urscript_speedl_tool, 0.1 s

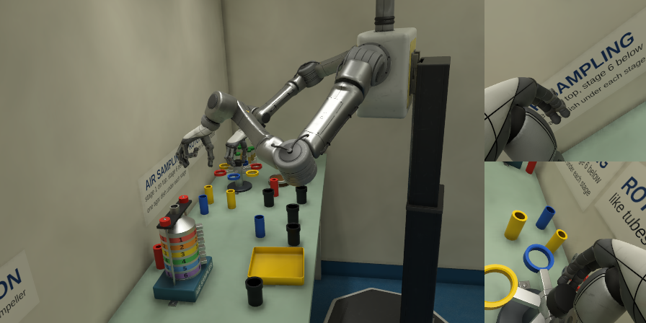R -68 639 1799, 0 100 1, -81 0 -58, 43, tips 14 21 134, 26 80 135, 7 81 135, -11 43 71. L -189 468 1337, 0 100 0, 98 0 -21, 72, tips 11 -7 134, 26 -95 135, 7 -95 135, -11 -43 71. Base. Camera 1589, -3 33 94, 100 8 0

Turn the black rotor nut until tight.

speedl(in_tool([-0.001, 0.008, 0.002, -0.02, -0.02, -1.30]), a=5) # right
rq_move(149) # right
set_thumb([0.000, 0.000, 0.000]) # right
set_index([0.000, 0.000, 0.000]) # right
set_middle([0.000, 0.000, 0.000]) # right
set_ring([0.000, 0.000, 0.000]) # right
speedl(in_tool([-0.003, 0.001, 0.000, 0.00, 0.00, 0.00]), a=5) # left
rq_move(77) # left
set_thumb([0.000, 0.000, 0.000]) # left
set_index([0.000, 0.000, 0.000]) # left
set_middle([0.000, 0.000, 0.000]) # left
set_ring([0.000, 0.000, 0.000]) # left
set_base([0.000, 0.000, 0.00])
